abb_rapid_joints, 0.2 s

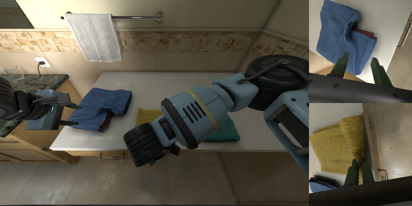R joints 128 5 -106 121 -113 84 29, 391 25 844, 40 0 -91, -91 0 -40, 9. L joints 87 72 -43 137 71 -88 -32, 451 300 947, 48 -8 -88, -88 0 -48, 49. Torso joints 357. Base. Head 0 46. Camera 212 0 1259, 70 0 -72, 0 -100 0
T_ROB_R: MoveAbsJ [128.1,5.3,-105.8,121.3,-113.0,84.4,29.3], vmax, fine, tool0;
T_ROB_R: g_MoveTo 8.7;
T_ROB_L: MoveAbsJ [87.0,71.9,-43.5,137.3,71.4,-88.2,-32.4], vmax, fine, tool0;
T_ROB_L: g_MoveTo 49.3;
Set_torso [356.9];
Set_base [0.0,0.0,0.0];
Set_head [0.1,45.7];

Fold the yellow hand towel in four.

T_ROB_R: MoveAbsJ [127.2,3.3,-108.4,123.2,-116.3,84.8,34.0], vmax, fine, tool0;
T_ROB_R: g_MoveTo 4.4;
T_ROB_L: MoveAbsJ [87.1,71.9,-43.4,137.3,71.5,-88.3,-32.4], vmax, fine, tool0;
